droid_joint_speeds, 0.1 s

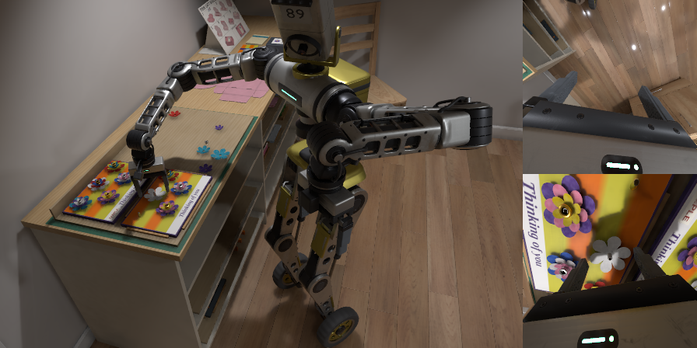R joints 79 40 -100 77 -94 72 -33, 512 -241 52, 0 0 -100, 95 -31 0, 82. L joints 12 115 0 108 117 -95 16, 323 429 349, 0 0 -100, 0 100 0, 110. Torso joints 465. Base. Camera 690 855 949, -37 -68 -63, -86 51 -4

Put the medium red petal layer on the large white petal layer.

[0.17, 0.32, 0.05, 0.33, 0.05, 0.18, -0.02, 0.26, 0.00, 0.00, 0.00, 0.00, 0.00, 0.00, 0.00, 0.00, 0.000, 0.000, 0.000, 0.00]
